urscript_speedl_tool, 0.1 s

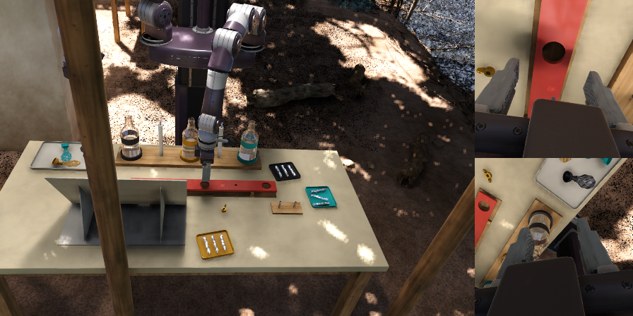R -494 740 1231, 1 100 0, -78 1 63, 55. L -26 969 1124, 0 100 1, -8 -1 100, 82. Base. Camera 1071, 6 62 78, 100 -10 0

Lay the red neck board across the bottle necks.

speedl(in_tool([0.000, 0.000, 0.000, 0.00, 0.00, 0.00]), a=5) # right
rq_move(106) # right
speedl(in_tool([0.000, 0.000, 0.000, 0.00, 0.00, 0.00]), a=5) # left
rq_move(34) # left
set_base([0.000, 0.000, 0.00])
